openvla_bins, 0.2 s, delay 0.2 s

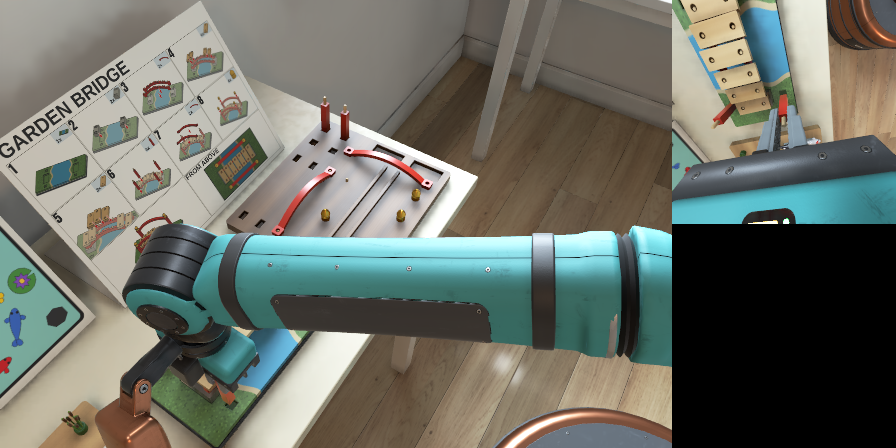R -143 190 711, 1 62 78, 82 44 -36, 11. Camera 786, -1 -62 -79

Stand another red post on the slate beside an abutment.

128 129 129 128 128 128 0
